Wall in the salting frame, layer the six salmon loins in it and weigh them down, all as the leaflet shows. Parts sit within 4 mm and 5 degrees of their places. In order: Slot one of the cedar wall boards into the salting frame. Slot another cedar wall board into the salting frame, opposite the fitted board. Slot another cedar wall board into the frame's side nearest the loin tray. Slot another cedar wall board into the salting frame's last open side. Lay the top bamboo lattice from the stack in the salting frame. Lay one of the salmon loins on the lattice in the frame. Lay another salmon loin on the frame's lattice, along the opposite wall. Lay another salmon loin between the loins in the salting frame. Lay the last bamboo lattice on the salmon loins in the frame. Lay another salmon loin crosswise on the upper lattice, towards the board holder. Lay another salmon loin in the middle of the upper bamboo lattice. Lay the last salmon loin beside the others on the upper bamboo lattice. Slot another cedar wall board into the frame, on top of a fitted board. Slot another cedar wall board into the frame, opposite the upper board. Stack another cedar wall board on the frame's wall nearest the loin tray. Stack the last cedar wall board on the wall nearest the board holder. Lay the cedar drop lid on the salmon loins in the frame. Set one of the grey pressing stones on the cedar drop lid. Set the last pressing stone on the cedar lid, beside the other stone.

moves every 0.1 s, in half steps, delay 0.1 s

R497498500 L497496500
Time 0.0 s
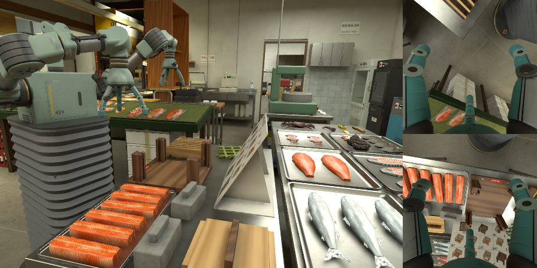C514 R432528466500600500557500582142t500418647i571541647m429541647e380484421 L455510625500600500443500418142t500582647i571459647m429459647e447456556

B503500504
B511501515
R499498499 L499498499 B523501529
B534502543
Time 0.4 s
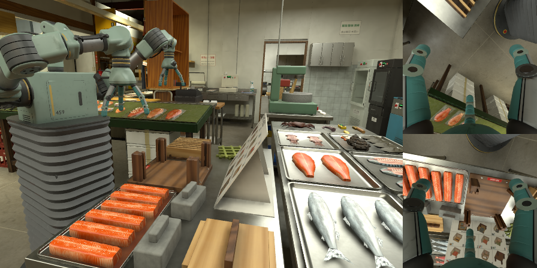C514 R435528467500600500555500584142t500418647i571541647m429541647e383484421 L454510627500600500445500416142t500582647i571459647m429459647e448457557

B542504554
B548505562
B551505565
B550504564
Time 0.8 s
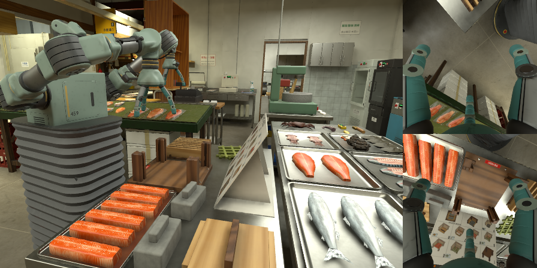C514 R461529474499600500541500591142t500418647i571541647m429541647e413484421 L455510635499600500459500409142t500582647i571459647m429459647e457457564

B545504559
B538504550
B529503538
B518501524
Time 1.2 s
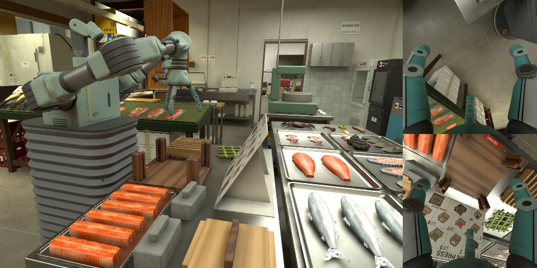C514 R483528486499600500526500597142t500418647i571541647m429541647e446483426 L451510644500600500474500403142t500582647i571459647m429459647e465456576

hold
hold
hold
hold
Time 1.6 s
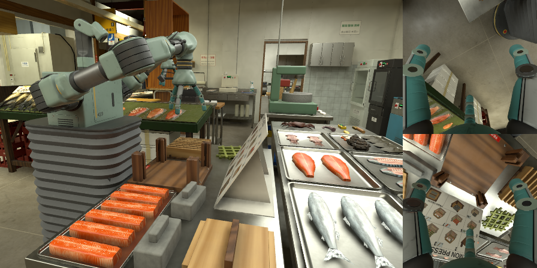C514 R486528489500600500523500597142t500418647i571541647m429541647e454483428 L449510645500600500477500403142t500582647i571459647m429459647e467456578

hold
hold
hold
hold
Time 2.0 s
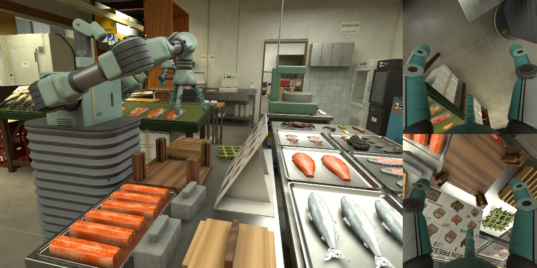C514 R487528489499600500524500597142t500418647i571541647m429541647e454484428 L450510646500600500477500403142t500582647i571459647m429459647e467457578

hold
R491496489500488500500t500506500i495497500m505497500 Lt500494500i495503500m505503500
R488498481500474500500t500512500i490494500m510494500 L499498499t500488500i489506500m511506500
R483504468500460500500t500511500i490494500m510494500 Lt500488500i490506500m510506500
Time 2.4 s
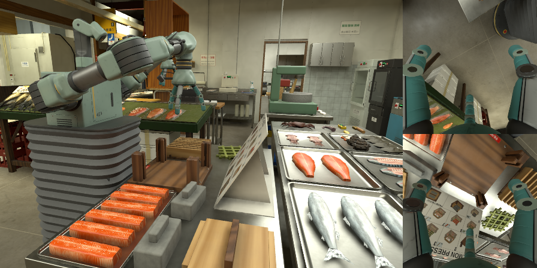C514 R486528488500600500521500598141t500422647i568539647m432539647e454483428 L450510645500600500477500403141t500578647i568461647m432461647e467456578

R478510459500454500500t500509499i491495499m509495499 Lt500491500i491505500m509505500
R472518450500450500500t500506500i491495500m509495500 Lt500494500i490506500m510506500
R469522448500450500500t500505500i490495500m510495500 Lt500495500i490506500m510506500
R471524446500450500500t500506500i490494500m510494500 Lt500495500i491505500m509506500
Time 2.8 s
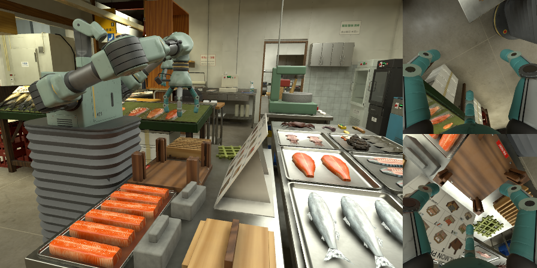C514 R483530482500600500494500600113t500434647i555532647m445532647e451484422 L450510645500600500477500403112t500566647i555468647m445468647e467457578

R471526446500450500500t500507500i490494500m510494500 Lt500493500i490505500m510506500
R471526446500450500500t500508500i490494500m510494500 Lt500493500i490506500m510506500
R471528446500450500500t500508500i490494500m510494500 Lt500492500i490506500m510505500
R469528445500450500500t500508500i496498500m504498500 Lt500492500i490506500m510506500
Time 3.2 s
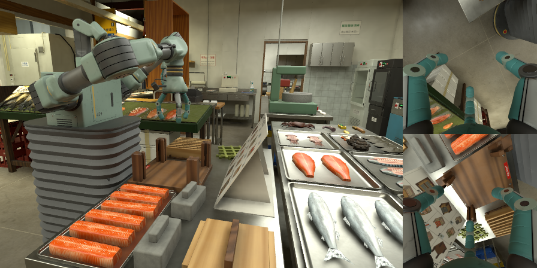C514 R478535473500600500466500594089t500442647i543525647m457525647e447486412 L450510645500600500477500403089t500558647i543475647m457475647e467457578

R469530445500448500500t500508500i496498500m504498500 Lt500491500i490506500m510506500
R469530445500448500500t500509500 Lt500491500i489506500m511506500
R471532443500450500500t500501500i495497500m505497500 Lt500490500i489506500m511506500
R471532443500450500500t500510498i484490496m516490496 Lt500488500i489506500m511506500
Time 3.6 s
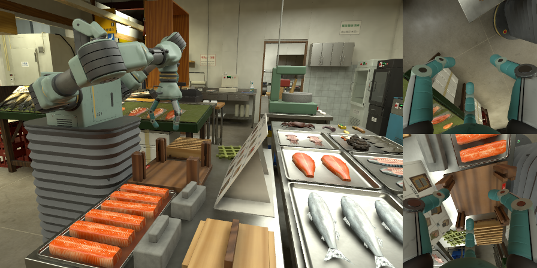C514 R474540464500600500440500580075t500453647i539522647m461522647e442488403 L450510645500600500477500403064t500547647i532482647m468482647e467457578

R471532443500450500500t500502499i497498499m503498499 Lt500488500i489507500m511506500
R469530445500450500500t500513498i490494497m510494497 Lt500487500i495503500m505503500
R469530445500450500500t500499501i508505502m492505502 Lt500487499i495503499m505503499
R469530445500450500500 Lt500487500
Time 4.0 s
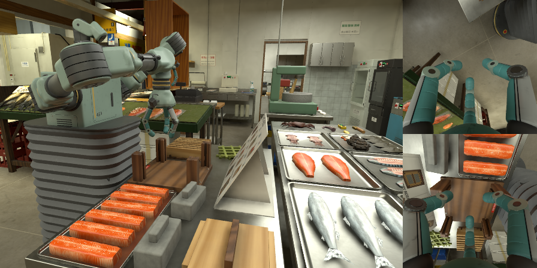C514 R469546455500600500420500559055t500461645i529517645m471517645e436491395 L450510645500600500477500403038t500532647i521488647m479488647e467457578

R469530445500450500500 Lt500494498i490506496m510506496
R471530446500450500500 Lt500498500i498501500m502501500
R469530445500450500500 Lt500494498i494503498m506503498
R471530446500450500500 Lt500486495i487508493m513508493
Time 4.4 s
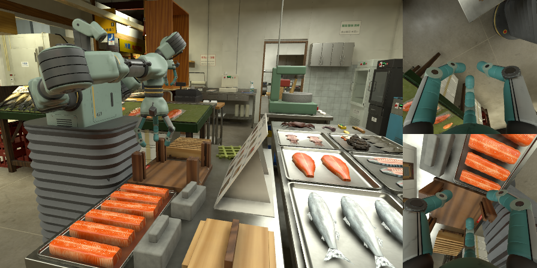C514 R465551446500600500406500534070t500456647i537521647m463521647e428494387 L450510645500600500477500403023t500523646i515491645m485491645e467457578

R469530445500450500500 Lt500499500i499500500m501500500
R469530445500448500500 Lt500504502i506496503m494496503
R469530445500448500500 Li510494505m490494505
R469530445500450500500
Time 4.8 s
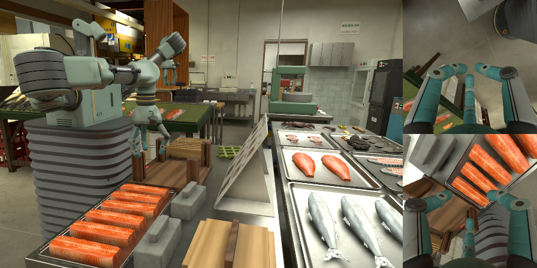C514 R460557437500600500400500505070t500456647i537521647m463521647e420496380 L450510645500600500477500403019t500520646i514492645m486492645e467457578

R471530446500450500500
R472530445500450500500
R471532446499450499500
R471532446499450499500
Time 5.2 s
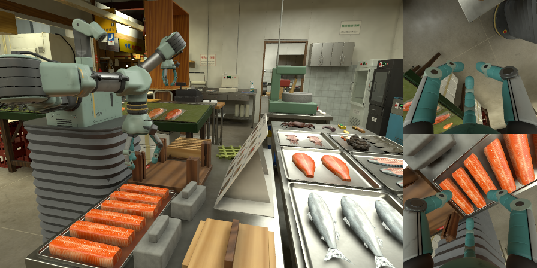C514 R455562428500600500403500476070t500456647i537521647m463521647e411499375 L450510645500600500477500403025t500521646i518489647m482490647e467457578

R471532446499450499500
R471530446500450500500
R471532449500448500500
R472532450500448500500
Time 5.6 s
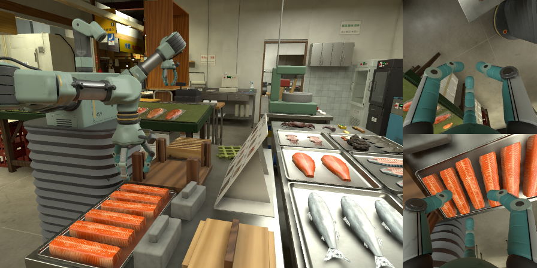C514 R451568419500600500414500450070t500456647i537521647m463521647e401502371 L450510645500600500477500403025t500521646i518489647m482490647e467457578

R474534452500448500500
R475534453500450500500
R474538454500450500500
R477538457499450499500
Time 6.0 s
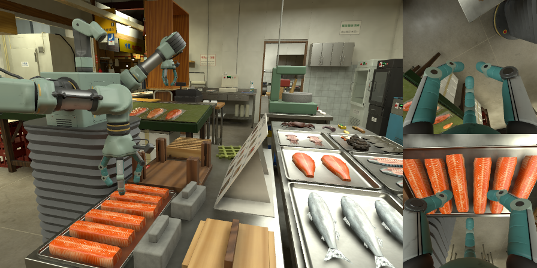C514 R447574411500600500432500427070t500456647i537521647m463521647e392505368 L450510645500600500477500403025t500521646i518489647m482490647e467457578

R478542461499450499500
R482544467499450499500
R483546471500450500500
R486544479500454500500
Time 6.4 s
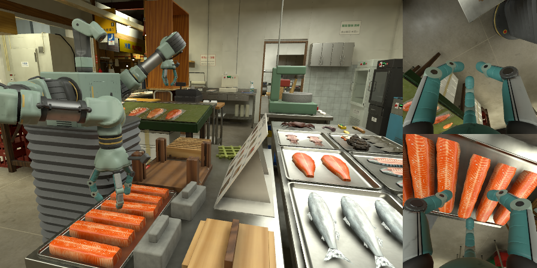C514 R443581404500600500456500410070t500456647i537521647m463521647e386509366 L450510645500600500477500403025t500521646i518489647m482490647e467457578

R489540485500462500500
R494526492500474500500
R497512497
hold
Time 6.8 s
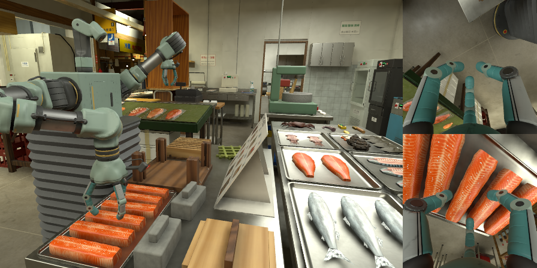C514 R442588402500600500476500403070t500456647i537521647m463521647e384511366 L450510645500600500477500403025t500521646i518489647m482490647e467457578

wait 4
R497496503 L496496502
hold
hold
hold
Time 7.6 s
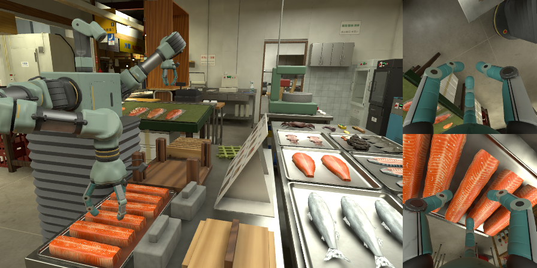C514 R442588402500600500477500403070t500456647i537521647m463521647e384511366 L450510645500600500477500403025t500521646i518489647m482490647e467457578

hold
L496498499
L493498493499498504500
L484496480495494512500
L473494462494490522500
L463490442491486530500
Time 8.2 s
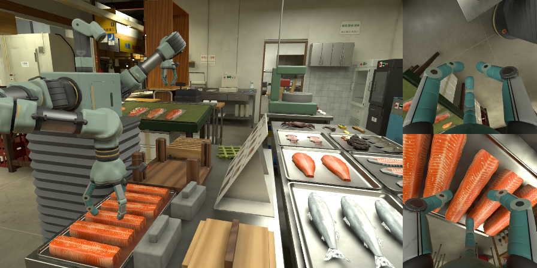C514 R442588402500600500477500403070t500456647i537521647m463521647e384511366 L449510644498600499478499403025t500521646i518489647m482490647e467457578

L454484426489480539500
L446478410487474547500
L440470397488470554500
R497496500 L438464387490466561500
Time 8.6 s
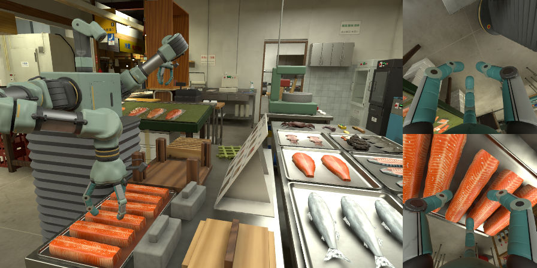C514 R442588402500600500477500403070t500456647i537521647m463521647e384511366 L442508633478597493489490401025t500521646i518489647m482490647e471460571

L441456381493462564500
L446452378496458567500
L452448378499458567500
L461446383501460564500e522554428
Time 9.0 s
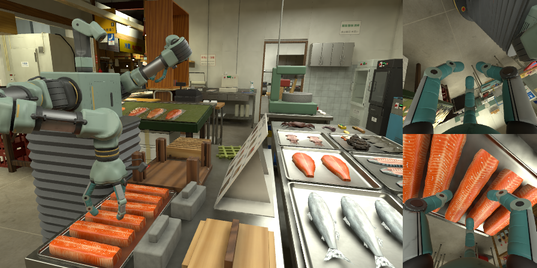C514 R442587402500600500477500403070t500456647i537521647m463521647e383511366 L431501613449584481514487402025t500521646i518489647m482490647e477468559

L468448392503462559500e517550434
L476452405505466554500e511544440
L481460417506470546500e510542450
L487468434507476539500e508536459
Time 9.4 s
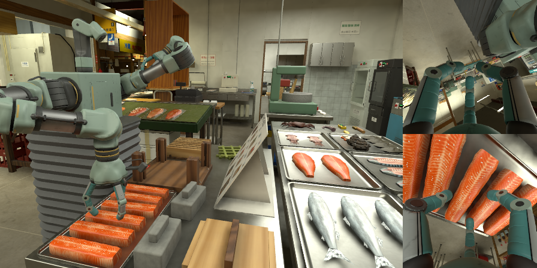C514 R442587402500600500477500403070t500456647i537521647m463521647e383511366 L425492594429563470537498407025t500521646i518489647m482490647e480476547

L491476454506482529500
L495484473502490518500
hold
hold
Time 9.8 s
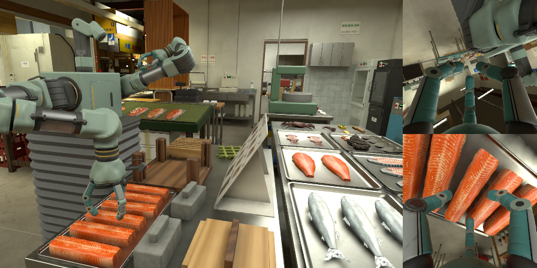C514 R442587402500600500477500403070t500456647i537521647m463521647e383511366 L423487584422551464547509412025t500521646i518489647m482490647e481481542

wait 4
L499500504
L497500506
hold
hold
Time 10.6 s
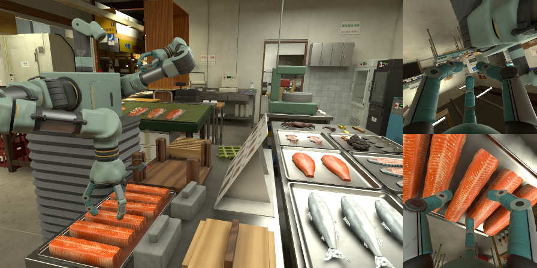C514 R442587402500600500477500403070t500456647i537521647m463521647e383511366 L423487584421549463547510412025t500521646i518489647m482490647e481482542

hold
hold
Le512528511
Le528564531
Le539596555
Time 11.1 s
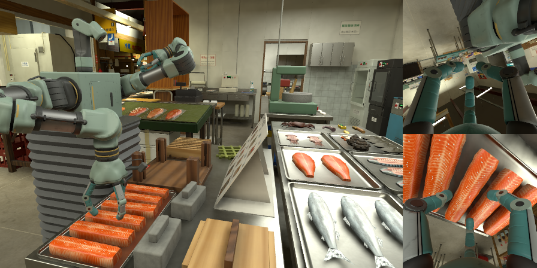C514 R442587402500600500477500403070t500456647i537521647m463521647e383511366 L423487584421549463547510412025t500521646i518489647m482490647e481482542

R500496503 Le538604568
Le533610579
Le525608588
Le516602598
